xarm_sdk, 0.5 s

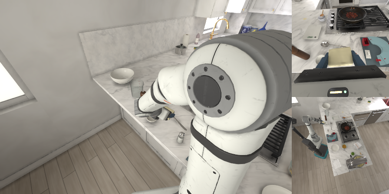R 473 -24 248, 45 -62 -64, -80 -60 2, 68. Base. Head -7 39. Camera 18 149 735, 77 -10 -63, -12 -99 1
arm.set_servo_cartesian([472.6, -23.8, 247.6, 178.5, -49.8, -52.0])
arm.set_gripper_position(526)
base.move(0.0, 0.0, 0.0)
head.move(-6.8, 39.0)

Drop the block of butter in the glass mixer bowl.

arm.set_servo_cartesian([465.6, -30.5, 251.8, 179.5, -49.8, -52.8])
arm.set_gripper_position(507)
base.move(25.8, 5.9, 17.4)
head.move(-6.9, 39.0)
